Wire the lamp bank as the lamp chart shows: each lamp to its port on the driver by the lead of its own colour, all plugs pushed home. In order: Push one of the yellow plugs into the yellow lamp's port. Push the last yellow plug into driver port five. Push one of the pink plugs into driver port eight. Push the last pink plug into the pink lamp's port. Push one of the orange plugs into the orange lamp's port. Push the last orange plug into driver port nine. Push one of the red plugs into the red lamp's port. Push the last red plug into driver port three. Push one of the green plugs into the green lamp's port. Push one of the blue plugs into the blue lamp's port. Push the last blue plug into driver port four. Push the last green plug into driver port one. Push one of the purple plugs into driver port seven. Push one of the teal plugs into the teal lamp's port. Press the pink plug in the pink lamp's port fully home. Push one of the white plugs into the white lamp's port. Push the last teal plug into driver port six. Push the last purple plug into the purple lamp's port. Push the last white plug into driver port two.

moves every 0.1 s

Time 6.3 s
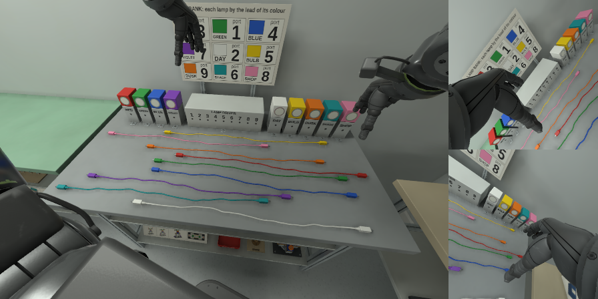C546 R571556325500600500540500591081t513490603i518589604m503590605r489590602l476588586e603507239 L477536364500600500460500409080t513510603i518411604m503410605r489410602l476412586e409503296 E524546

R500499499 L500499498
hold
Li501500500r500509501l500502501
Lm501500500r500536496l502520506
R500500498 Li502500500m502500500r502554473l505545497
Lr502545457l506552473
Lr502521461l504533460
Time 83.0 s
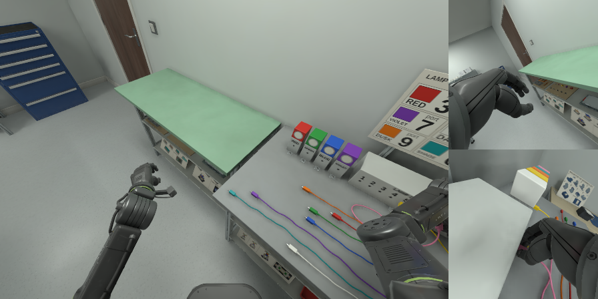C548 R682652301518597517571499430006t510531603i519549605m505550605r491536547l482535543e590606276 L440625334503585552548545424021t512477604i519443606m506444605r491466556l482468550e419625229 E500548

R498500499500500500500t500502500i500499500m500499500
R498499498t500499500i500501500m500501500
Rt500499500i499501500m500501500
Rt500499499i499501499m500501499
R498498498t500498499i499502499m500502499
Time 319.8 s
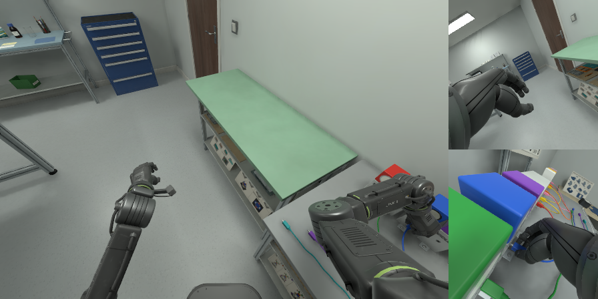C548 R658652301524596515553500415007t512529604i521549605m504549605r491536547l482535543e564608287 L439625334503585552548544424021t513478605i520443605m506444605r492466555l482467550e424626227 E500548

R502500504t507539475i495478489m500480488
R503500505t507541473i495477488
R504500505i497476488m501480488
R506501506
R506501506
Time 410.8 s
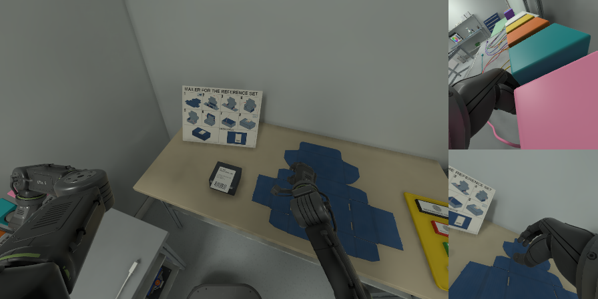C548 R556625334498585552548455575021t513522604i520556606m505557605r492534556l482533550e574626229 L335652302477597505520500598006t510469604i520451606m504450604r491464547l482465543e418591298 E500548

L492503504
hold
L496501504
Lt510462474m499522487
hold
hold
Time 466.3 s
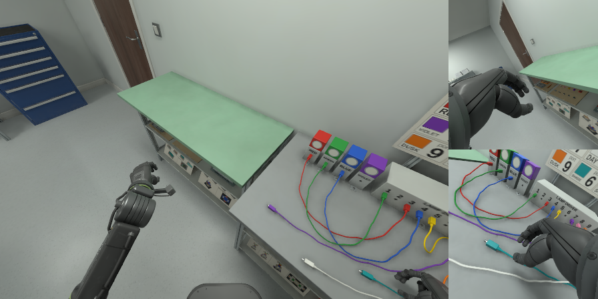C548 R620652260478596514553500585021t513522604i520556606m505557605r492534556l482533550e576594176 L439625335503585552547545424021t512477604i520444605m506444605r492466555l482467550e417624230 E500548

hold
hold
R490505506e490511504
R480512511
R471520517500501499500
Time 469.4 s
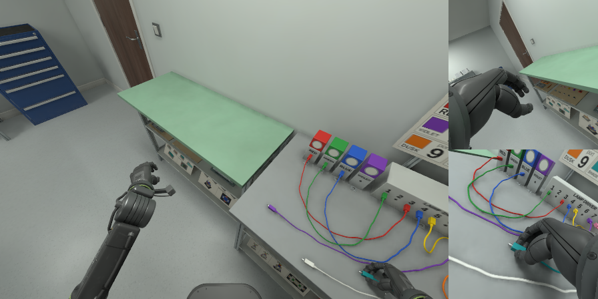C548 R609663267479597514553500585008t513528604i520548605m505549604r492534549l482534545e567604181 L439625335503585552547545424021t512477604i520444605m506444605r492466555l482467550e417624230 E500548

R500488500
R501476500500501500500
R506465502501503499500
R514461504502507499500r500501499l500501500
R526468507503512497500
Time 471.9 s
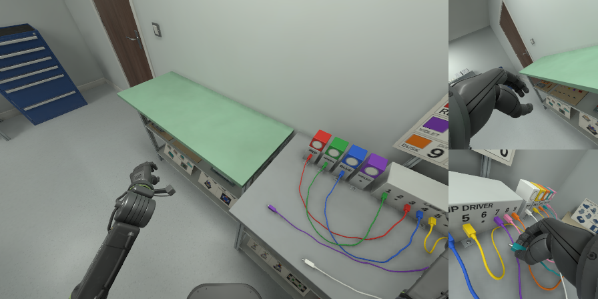C548 R672648278521596521592488464007t512529604i521548605m505550604r492536547l482535543e578624235 L439625334503585552547545424021t512477604i520444605m506444605r492466555l482467550e417624229 E500548

R507500512502523506500e509493545
R505500514503523507500e505491551
R503501514503522507500e502489553
R502501512503518506500e501489545
R501500509502513504500e501490534
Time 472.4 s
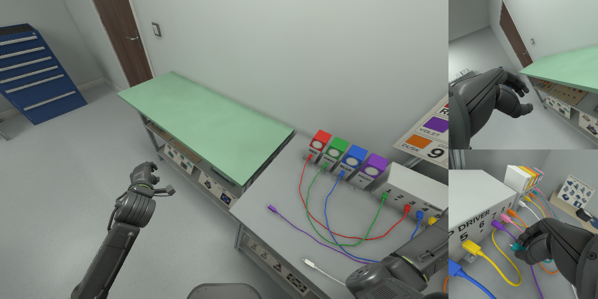C548 R674649284518596520578498437007t512529604i521548605m505550604r492536547l482535543e581621254 L439625334503585552547545424021t512477604i520444605m506444605r492466555l482467550e417624229 E500548

R500499505501508502500
Rt504516494i497490496m500493497
R499499500
hold
hold
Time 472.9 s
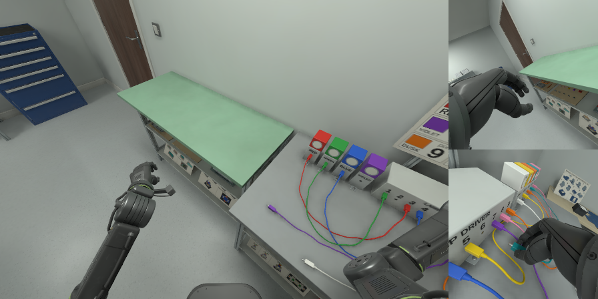C548 R674649285518597519575500433008t513528604i519549606m505549604r492536547l482535543e581619259 L439625334503585552547545424021t512477604i520444605m506444605r492466555l482467550e417624229 E500548

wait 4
Rt502516494
hold
R502501502
R509505509500500501500e506491515
R515508515e511484524
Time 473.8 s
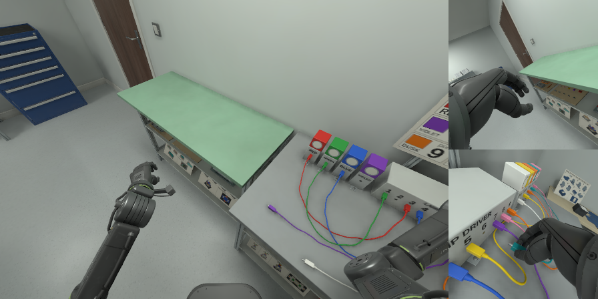C548 R675649286518597519575500433008t513528604i519549605m505549604r492536547l482535543e582619260 L439625334503585552547545424021t512477604i520444605m506444605r492466555l482467550e417624229 E500548

R519509520t502517494e515479529
R518508521500500501500t502519492i499488495m499492496e516478525
R516505518t502522491i498487494m499491495
R512502515t503523490i498486494m499490495
R509499510
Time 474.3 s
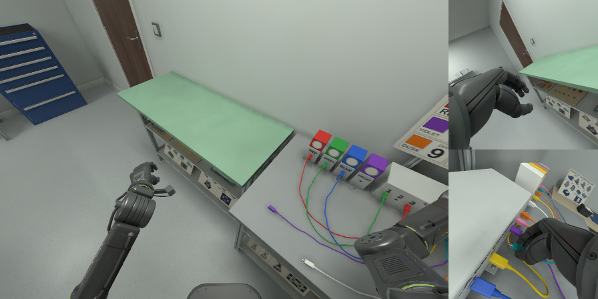C548 R682653293516597519575501433007t513528604i519548605m505549604r492536547l482535543e588611269 L439625334503585552547545424021t512477604i520444605m506444605r492466555l482467550e417624229 E500548

R506498507
R504499505t502517494i498490496m500493497
R502499504t502516494i497491496m500494497
R502499504
Rt503518493i498489496m500493497
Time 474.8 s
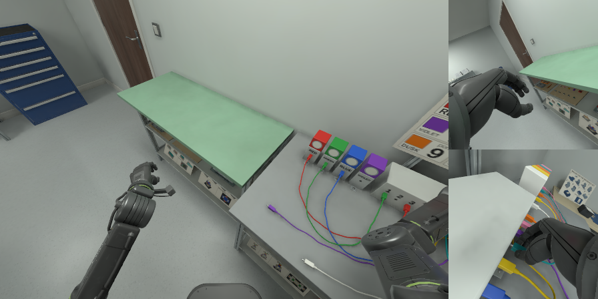C548 R685653296516597519574501433008t512528604i519549605m505550604r492536547l482535543e591608271 L439625334503585552547545424021t512477604i520444605m506444605r492466555l482467550e417624229 E500548

Rt504520492i498488495m500491496
Rt504522490i498486494m500490495
Rt504522491
hold
hold
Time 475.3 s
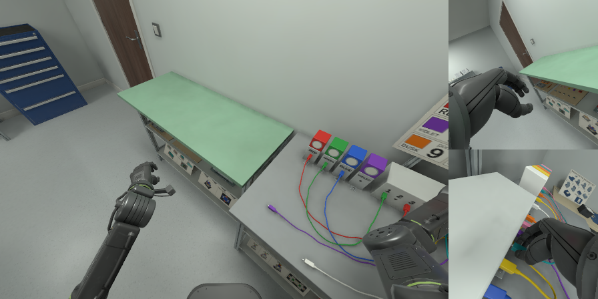C548 R685653297516597519574501433007t512529604i520548605m506549604r492536547l482535543e591607271 L439625335503585552547545424021t512477604i520444605m506444605r492466555l482467550e417624230 E500548

R497500497
R494499494
R493498493
R493497495
R496496497t503520492i497488495m499492496
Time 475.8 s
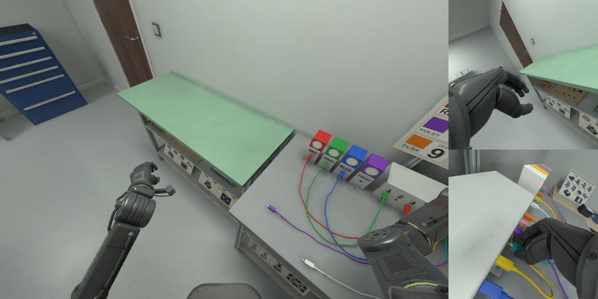C548 R683652295516597519574501433007t513528604i521548605m506549604r492536547l482535543e589610270 L439625334503585552547545424021t512477604i520444605m506444605r492466555l482467550e417624229 E500548

R499497500t503516494i497490496m499494497
R501498501
R503499503
R503499503
R503499504
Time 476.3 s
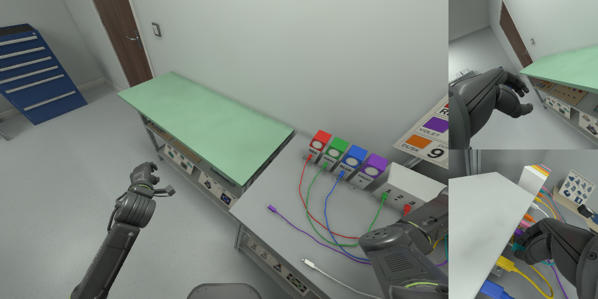C548 R684652296516597519575501433008t513528604i519549605m505549604r492536547l482535543e590609270 L439625334503585552547545424021t512477604i520444605m506444605r492466555l482467550e417624229 E500548

R502499503
R501499503
Rt503518493i499488495m499493497
Rt503521492i498487495m499492497
Rt504523490i498486494m500491496
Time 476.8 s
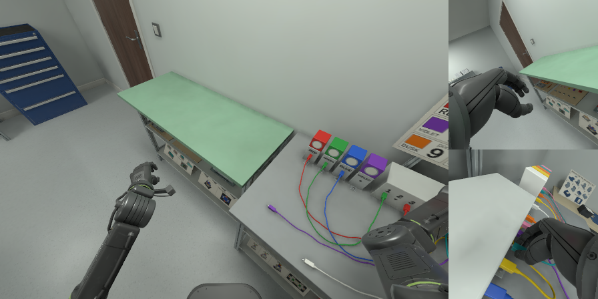C548 R684652297516597519574501433008t513528604i520549605m505549604r492536547l482535543e591608271 L439625335503585552547545424021t512477604i520444605m506444605r492466555l482467550e417624229 E500548

hold
R500499501m500491496
hold
hold
R500500503t505533483i496481491m499486493
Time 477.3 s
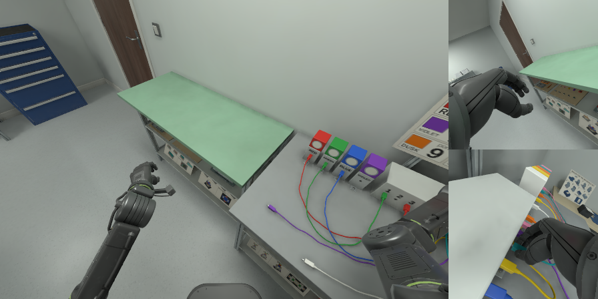C548 R685652297516597519574501433007t513529604i520549605m506549604r492536547l482535543e591607271 L439625335503585552547545424021t512477604i520444605m506444605r492466555l482467550e417624230 E500548

R500500505t507538476i495477488m498482490
R501501507t507540475i495476488m497481490
R502501508i494476487m495481489
R503501508
R503501508
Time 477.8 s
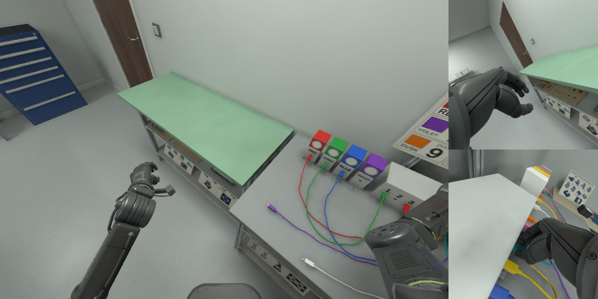C548 R685652298516597518574500433006t512530604i519549605m506549604r492536547l482535543e593606272 L439625335503585552547545424021t512477604i520444605m506444605r492466555l482467550e418624230 E500548

R503502509
R503502510
Rt508540474i496477488
R503503508
R502501505
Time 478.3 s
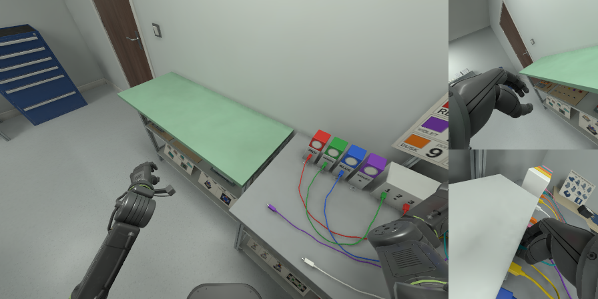C548 R686653299516597518574500433006t511530604i519549605m506549604r492536547l482535543e594605273 L439625335503585552547545424021t512477604i520444605m506444605r492466555l482467550e417624230 E500548

hold
hold
R501501506
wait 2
R499500502t504523490i498487495m499490495
R499499499500500500500t500499500i500499500m500499500
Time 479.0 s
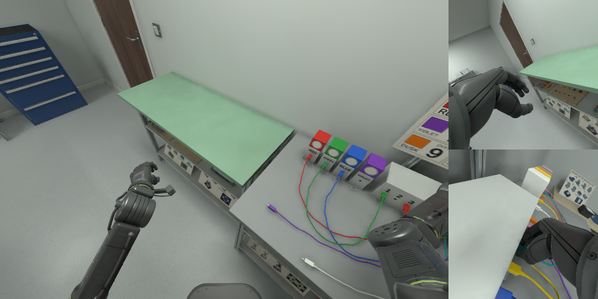C548 R686652299516597519574500433007t511530604i519549606m506550604r492536547l482535543e594605273 L439625335503585552547545424021t512477604i520444605m506444605r492466555l482467550e417624230 E500548

R499499498i500501500m500501500
Rt500499500i500501500m500501500
Rt500499499i500502499m500502499
R498497498t500498500i500502500m500502500
R495490495t501494500i500505499m500507500r500500501l500500501
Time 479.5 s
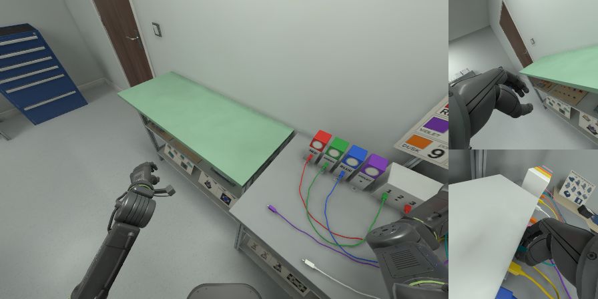C548 R686652298516597518574500433013t510526604i519553606m506552604r492536547l482535543e593606271 L439625334503585552547545424021t512477604i520444605m506444605r492466555l482467550e417624229 E500548

R491482490t502495501m500508501r500498505l500498505
R483476481i500503500r500499504l500499503e475515504
R476474473501499500500m500500501e465517509
R472477469r500500502l501499502e460514515
R472481468500500499500m500497500l501499503e462508517
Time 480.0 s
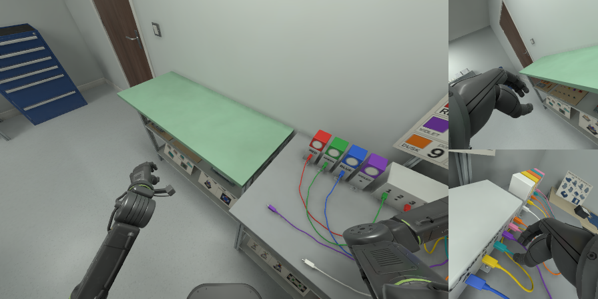C548 R678643289516597520575501434022t512522605i519556606m506557606r492535552l482533547e583611273 L439625334503585552547545424021t512477604i520444605m506444605r492466555l482467550e417624229 E500548

R477486474e471503516
R483490481r500500502e479500513
R490494487l500500501e488498510
R494497492l500500501e493497509
Rr500500501e496497506
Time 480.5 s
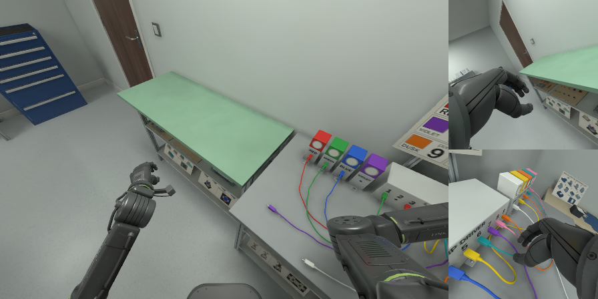C548 R673640283517597520575500433022t512522605i519556606m506556605r492534554l482533550e574612279 L439625334503585552547545424021t512477604i520444605m506444605r492466555l482467550e417624229 E500548

R498499498
Rr500499501
hold
hold
R499499499
hold
R499499498
hold
R499499498
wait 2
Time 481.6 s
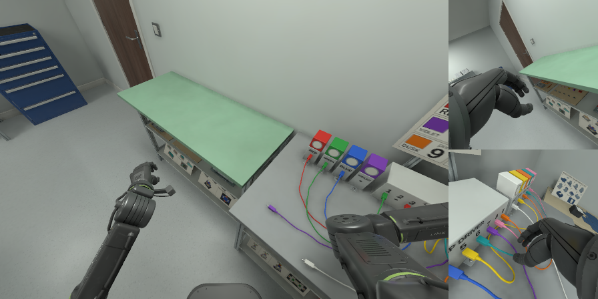C548 R672640283517597519575500433022t512522605i519556606m506556605r492533556l482533550e573612279 L439625334503585552547545424021t512477604i520444605m506444605r492466555l482467550e417624229 E500548

R490497505500496498500
R480496511500491495500
R467495519499486491500
R459494524498483488500
R454492528498481487500e450525474
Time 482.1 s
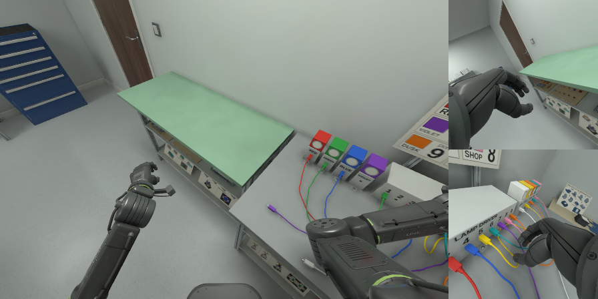C548 R662638289524595521584491446022t512522605i519556606m506556605r492533556l482533550e562616278 L439625334502585552547545424021t512477604i520444605m506444605r492466555l482467550e417624229 E500548

R452492530499480487500e457529457
R451493532499479487500e466530444
R450494533500478488500e475526439
R449495535501478488500e484522437
R448495536502477489500e494517438
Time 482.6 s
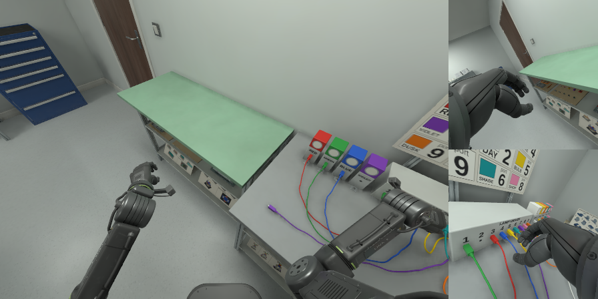C548 R643634303534590528592474472022t512522605i519556606m506556605r492533556l482533550e549626258 L439625334503585552547545424021t512477604i520444605m506444605r492466555l482467550e417624229 E500548

R447495537502477490500e504512441
R447494538502476491500e514508445
R447495538502476492500e524504451
R447495538502476492500e533501458
R447495537502475493500e542497465
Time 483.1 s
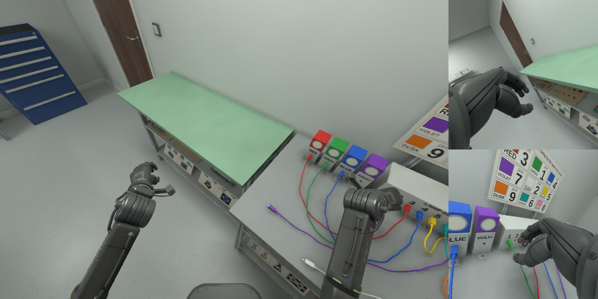C548 R622632319535584541592461502022t512522605i519556606m506556605r492533556l482533550e554630237 L439625334503585552547545424021t512477604i520444605m506444605r492466555l482467550e417624229 E500548

R447494536501475494500e549494473
R447495534501475496500e545492483
R448495531500475497500e532493492
R447494527500474497500e519495496
R445493522499474497500e512497498
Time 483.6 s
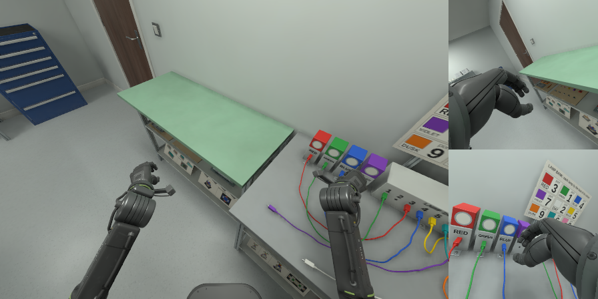C548 R600629333524582551583455532022t512522605i519556606m506556605r492533556l482533550e568628231 L439625334503585552547545424021t512477604i520444605m506444605r492466555l482467550e417624229 E500548

R443493516499474497500e510498496
R441493510498475498500e510497495
R440493503498475498500e510497493
R439493498497475498500
R439493494496475498500
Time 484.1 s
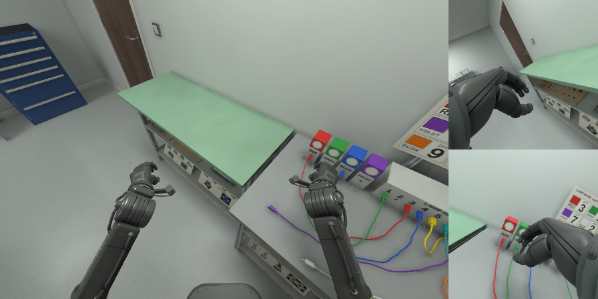C548 R575626337509583555565454560022t512522605i519556606m506556605r492533556l482533550e571627229 L439625334503585552547545424021t512477604i520444605m506444605r492466555l482467550e417624229 E500548

R441493492496476498500
R450494492496480499500
R461496494497484499500
R476497496
hold
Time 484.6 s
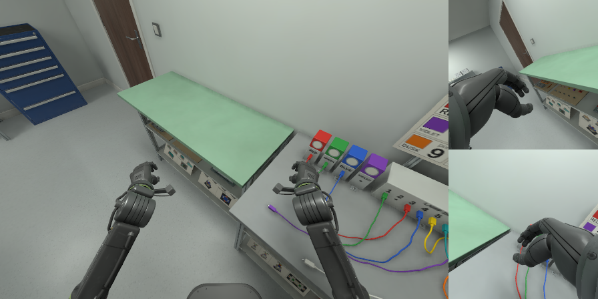C548 R557624335498586552548455575022t512522605i519556606m506556605r492533556l482533550e573626229 L439625334503585552547545424021t512477604i520444605m506444605r492466555l482467550e418624229 E500548

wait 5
R501500499
hold
hold
hold
B499501503
B495503511
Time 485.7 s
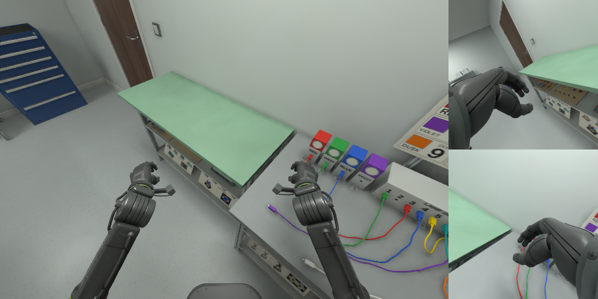C548 R557625334498586552548456576022t512522605i519556606m506556605r492533556l482533550e573626228 L439625334503585552547545424021t512477604i520444605m506444605r492466555l482467550e417624229 E500548

R500499498 B490506524
B484509537
B479512548
B475514557
B471516565
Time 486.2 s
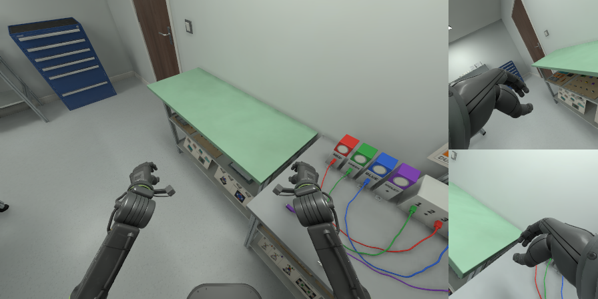C548 R557624334498586552548456576022t512522605i519556606m506556605r492533556l482533550e573626228 L439625334503585552547545424021t512477604i520444605m506444605r492466555l482467550e417624229 E500548

B468517572
B467518576
B466519578
B466519578
B467518575
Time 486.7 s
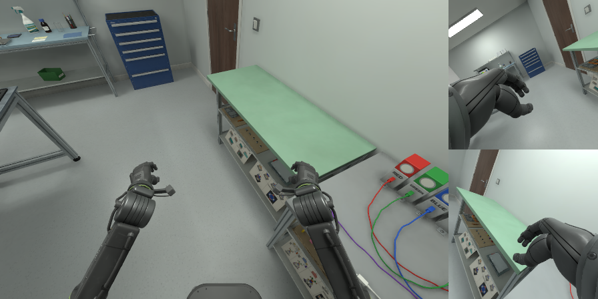C548 R557624334498586552548456576022t512522605i519556606m506556605r492533556l482533550e573626228 L439625334503585552547545424021t512477604i520444605m506444605r492466555l482467550e418624229 E500548

B469516570
B472515563
B476513555
B481511544
B486508533
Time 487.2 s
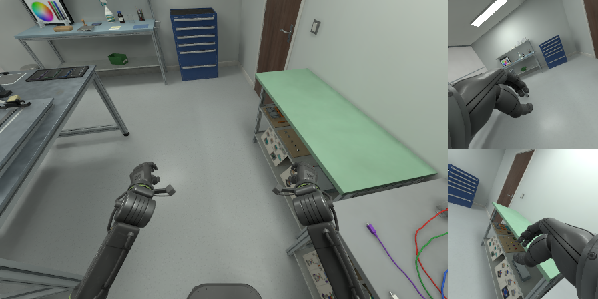C548 R557624335498586552548455576022t512522605i519556606m506556605r492533556l482533550e574626229 L439625335503585552547545424021t512477604i520444605m506444605r492466555l482467550e418624230 E500548

B492505520
hold
R502501501
hold
hold
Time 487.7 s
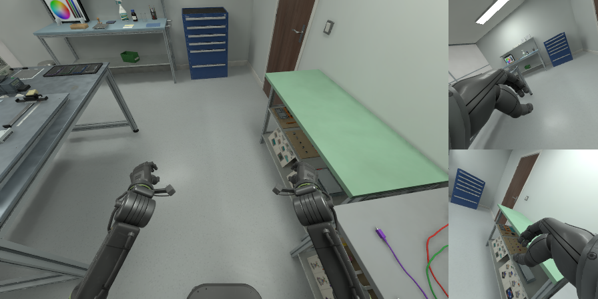C548 R557625334498586552548456576022t512522605i519556606m506556605r492533556l482533550e573626228 L439625334503585552547545424021t512477604i520444605m506444605r492466555l482467550e417624229 E500548

hold
R501499497
R511502492499503501500
R524505486498507503500
R538508477496511505500
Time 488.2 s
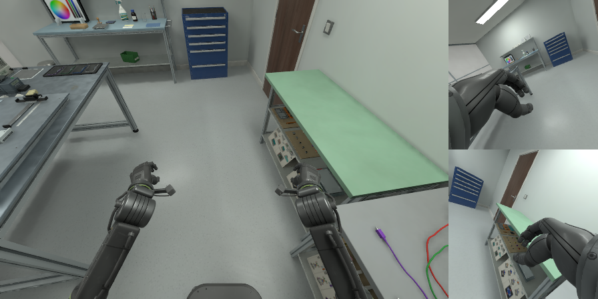C548 R560625333498586551551457575022t512522605i519556606m506556605r492533556l482533550e574626226 L439625334503585552547545424021t512477604i520444605m506444605r492466555l482467550e418624229 E500548

R549511470495515507500
R555512466494517507500e510489468
R558513465494518507500e511488468
R559513465494518507500
R560513465494518507500
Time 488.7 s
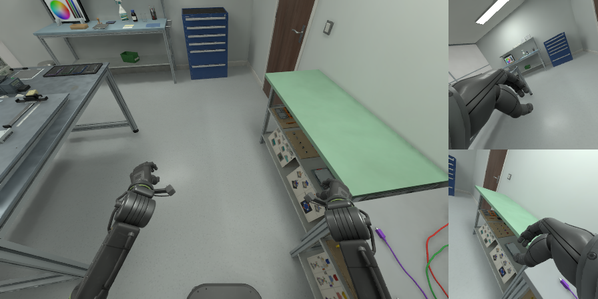C548 R582630320499590544570469564022t512522605i519556606m506556605r492533556l482533550e578621214 L439625335503585552547545424021t512477604i520444605m506444605r492466555l482467550e417624229 E500548

R560513465494518507500
R559513464493518507500
R559513464493518507500e508488481
R559513464493518507500e509488484
R560513465494518507500e510489487
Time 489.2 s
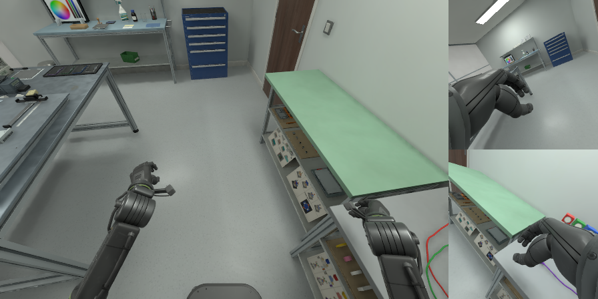C548 R606636305499593536586482547022t512522605i519556606m506556605r492533556l482533550e581616204 L439625335503585552547545424021t512477604i520444605m506444605r492466555l482467550e417624229 E500548

R560513465494518507500
R560513465494518508500
R559514465494518508500
R555518467494517507500
R547522471494515505500
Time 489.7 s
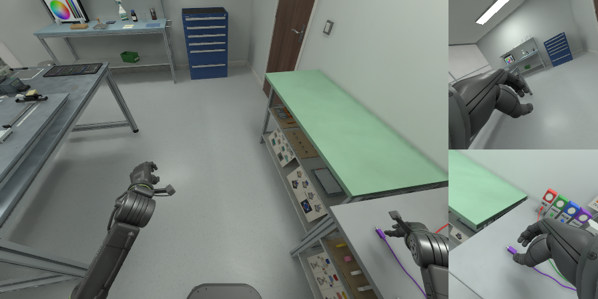C548 R630642291496596529597496525022t512522605i519556606m506556605r492533556l482533550e584613201 L439625335503585552547545424021t512477604i520444605m506444605r492466555l482467550e417624230 E500548

R533524480496510503500e505498502
R518523488497506502500
R508517494
R502511498
R500506499
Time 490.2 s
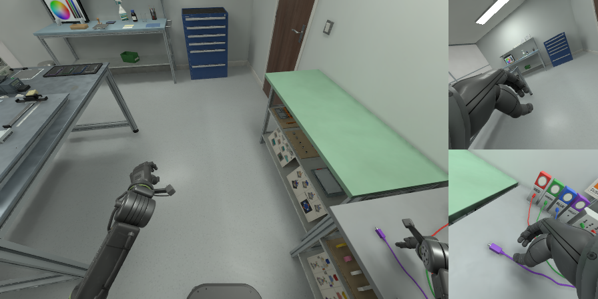C548 R639650286496597525599500516022t512522605i519556606m506556605r492533556l482533550e585613202 L439625335503585552547545424021t512477604i520444605m506444605r492466555l482467550e417624230 E500548

hold
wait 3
R499499500
hold
R498499501
hold
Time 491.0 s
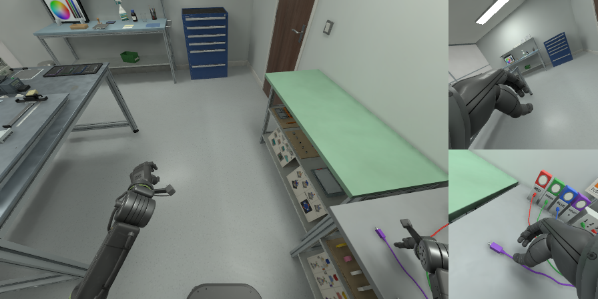C548 R639651286496597525599500516022t512522605i519556606m506556605r492533556l482533550e585613202 L439625335503585552547545424021t512477604i520444605m506444605r492466555l482467550e417624230 E500548

hold
hold
hold
R498505508500501500500
R496513517
R494521525501502500500
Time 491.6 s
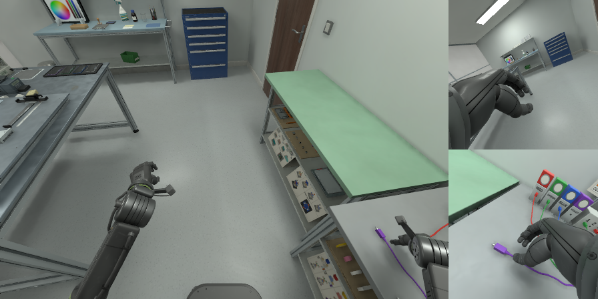C548 R638654290496597525599500515022t512522605i519556606m506556605r492533556l482533550e585614205 L439625335503585552547545424021t512477604i520444605m506444605r492466555l482467550e417624230 E500548

R493526527
R494525521501502500500
R496521512500501499500
R498513504
hold
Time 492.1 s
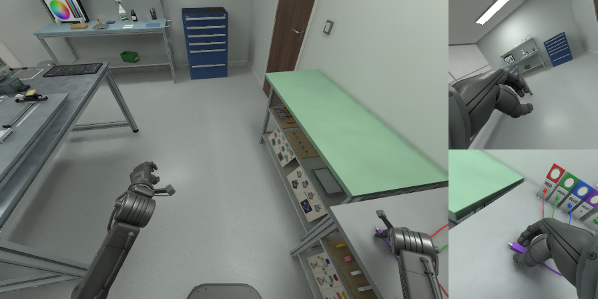C548 R637663296497597526599500514022t512522605i519556606m506556605r492533556l482533550e582619212 L439625334503585552547545424021t512477604i520444605m506444605r492466555l482467550e417624229 E500548

hold
hold
Rt500503500i500497500m500497500
Rt500505500i500494500m500495500
Rt500505500
Rt500505500i500494500m500495500
